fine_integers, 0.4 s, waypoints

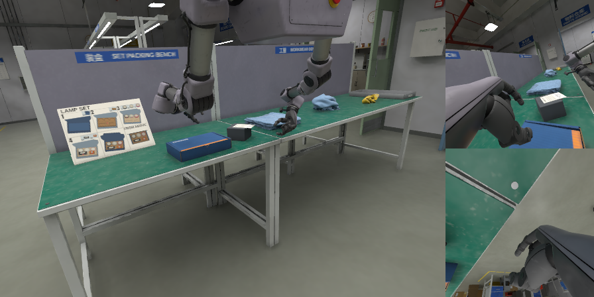R 381 -369 78, -2 100 -8, -43 -8 -90, 19, tips 15 23 125, 23 70 126, 5 43 74, -11 40 66, -27 38 60. L 582 -11 177, -2 -62 -79, -55 66 -50, 29, tips 15 -16 124, 23 -76 125, 5 -44 74, -11 -40 66, -27 -37 60. Base. Camera -460 541 410, 79 -52 -33, -57 -82 -7
38110,-36917,7792,-16227,3539,3561,1852,1506,2306,12455,2251,6982,12560,500,4334,7426,-1132,4021,6595,-2705,3766,5976,58183,-1144,17688,7904,-26706,9120,2868,1513,-1631,12424,2313,-7622,12534,500,-4376,7415,-1131,-4026,6640,-2698,-3735,5982,0,0,0

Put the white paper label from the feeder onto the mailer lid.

38119,-36948,7822,-16233,3541,3561,1850,1520,2339,12494,2228,7011,12596,500,4282,7404,-1127,4065,6577,-2710,3785,6025,58181,-1135,17677,7904,-26708,9117,2851,1443,-1645,12407,2286,-7634,12508,500,-4384,7415,-1133,-4026,6665,-2700,-3735,6006,1824,-1925,535
